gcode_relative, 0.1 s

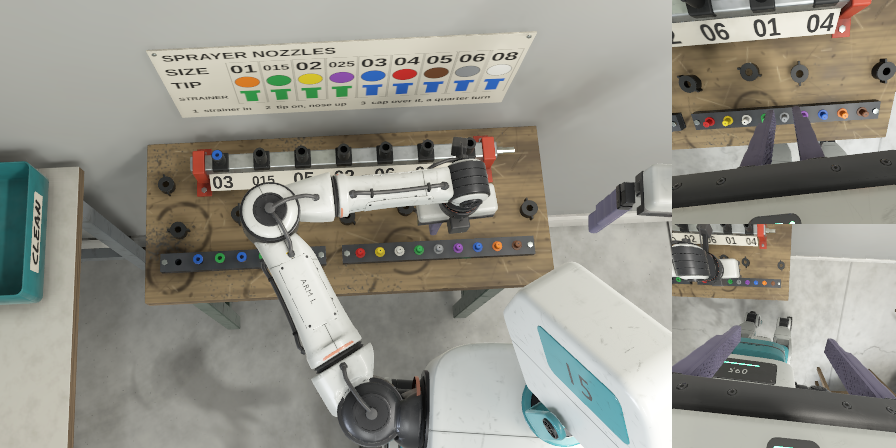R 300 -100 494, 0 0 -100, 0 -100 0, 128. L 388 113 91, -1 1 -100, 18 -98 -1, 26. Base. Camera 46 279 1399, 25 2 -97, 6 -100 -1

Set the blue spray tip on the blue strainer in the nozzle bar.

T2 G91 G1 X-5.3 Y-18.7 Z-7.3
